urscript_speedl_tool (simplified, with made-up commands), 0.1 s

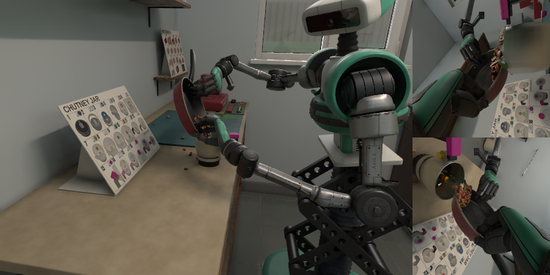R -35 185 1080, -89 39 -25, 35 20 -92, 0, tips 16 40 124, 22 52 126, 5 52 125, -13 55 121, -27 53 108. L -25 284 899, -93 7 37, -25 62 -74, 0, tips 16 -40 124, 20 -51 126, 4 -51 125, -12 -52 120, -27 -58 109. Base. Camera 1244, 1 32 95, 100 -3 0

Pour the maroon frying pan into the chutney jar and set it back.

right: speedl(in_tool([0.046, 0.089, -0.137, 0.03, 0.02, -0.03]), a=5)
right: rq_move(255)
right: set_thumb([0.000, 0.000, 0.000])
right: set_index([0.000, 0.000, 0.000])
right: set_middle([0.000, 0.000, 0.000])
right: set_ring([0.000, 0.000, 0.000])
right: set_little([0.000, 0.000, 0.000])
left: speedl(in_tool([0.040, -0.019, -0.167, -0.04, 0.01, -0.06]), a=5)
left: rq_move(255)
left: set_thumb([0.000, 0.000, 0.000])
left: set_index([0.000, 0.000, 0.000])
left: set_middle([0.000, 0.000, 0.000])
left: set_ring([0.000, 0.000, 0.000])
left: set_little([0.000, 0.000, 0.000])
set_base([-0.005, -0.001, 0.00])
